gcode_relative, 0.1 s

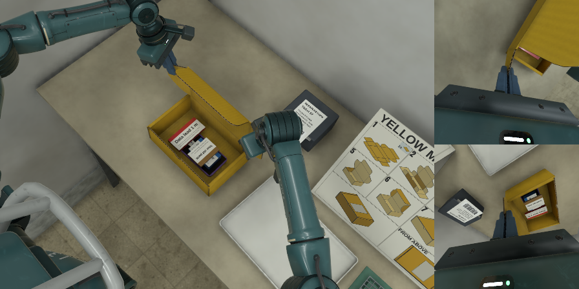R 575 14 182, 15 24 -96, -94 35 -6, 2. L 583 309 179, 13 -23 -96, -95 -30 -6, 2. Base. Camera 193 -181 1072, 32 27 -91, 69 -72 3

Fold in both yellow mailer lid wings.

T1 G91 G1 X-5.6 Y3.0 Z-0.8 A0.6 B-0.5 C-7.4 S0.0
T2 G91 G1 X-6.0 Y-3.1 Z-0.8 A-0.4 B-0.7 C7.3 S0.2
